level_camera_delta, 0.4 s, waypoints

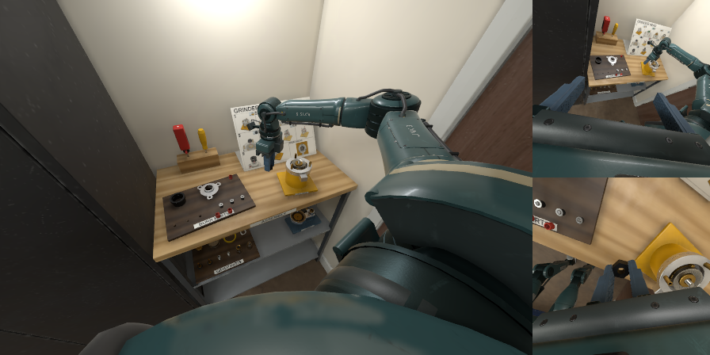R 12 413 526, 0 100 0, 46 0 89, 23. L -308 -15 12, 13 60 79, 98 -21 0, 110. Base. Head -38 42. Camera 573, 0 67 74, 100 0 0

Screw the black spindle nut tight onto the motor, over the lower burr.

R587495550500496499494 L500500500
